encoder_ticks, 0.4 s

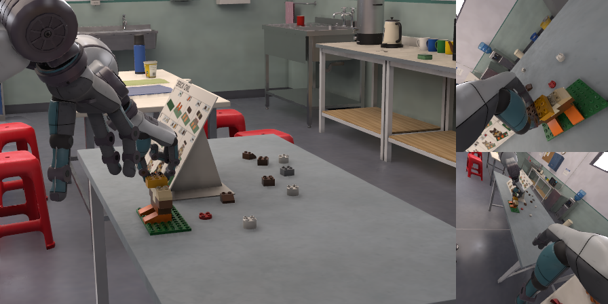R joints -16 58 61 123 -78 90 142, 385 -539 295, 1 0 -100, 66 75 0, 119, tips 21 -14 152, 30 130 154, 6 130 155. L joints 100 49 -105 127 31 -88 83, 604 175 103, 1 28 -96, -100 -3 -2, 12, tips 22 -37 153, 24 -82 155, 9 -56 79. Torso joints 497. Base. Camera 295 -1567 554, 26 94 -22, 96 -27 -2
1860,2708,2741,3442,1158,3069,3664,119,21,-14,152,30,130,154,6,130,155,3191,2602,859,3490,2404,1047,2995,12,22,-37,153,24,-82,155,9,-56,79,497,0,0,2048

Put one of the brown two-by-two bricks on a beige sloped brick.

1862,2712,2739,3441,1159,3067,3667,119,21,-14,152,30,130,154,6,130,155,3177,2599,854,3479,2390,1058,2997,0,25,-67,142,28,-52,144,9,-56,79,496,0,0,2048
